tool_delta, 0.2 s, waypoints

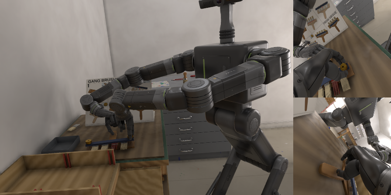R -196 428 1016, 24 88 -41, 94 -32 -14, 20, tips 14 23 124, 15 71 125, 6 43 74, -10 40 66, -21 39 60. L -116 409 914, 0 100 0, 4 0 -100, 28, tips 15 -26 125, 24 -68 126, 7 -68 126, -10 -41 66, -22 -39 60. Base. Camera 473, -3 25 97, 100 10 0

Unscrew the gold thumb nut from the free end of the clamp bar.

R503499503500501501510t504490501i500500500m500499500r499500500l500500500 L499500500500500500490t500495500i500506500m500506500r500500499l500500500
